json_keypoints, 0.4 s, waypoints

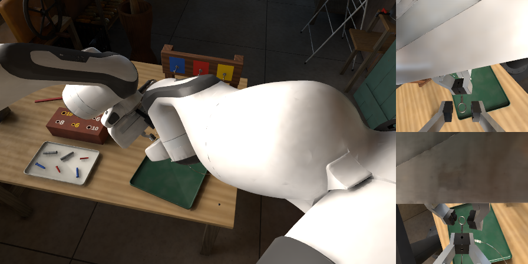R 491 -91 228, 30 60 -74, 79 -59 -15, 0. L 510 -64 234, -24 -60 -76, -70 65 -29, 26. Camera 69 -161 822, 60 -4 -80, -1 -100 4
{"right": {"points": [455.3, -162.8, 317.5, 483.2, -85.0, 229.8, 499.4, -97.1, 226.7]}, "left": {"points": [539.7, 8.2, 324.9, 494.3, -49.1, 227.0, 526.3, -78.7, 240.1]}}

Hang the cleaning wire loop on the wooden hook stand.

{"right": {"points": [455.1, -162.8, 317.4, 483.3, -85.1, 229.9, 499.3, -97.0, 226.8]}, "left": {"points": [545.1, 20.8, 327.9, 498.3, -35.2, 229.4, 533.1, -67.4, 243.7]}}
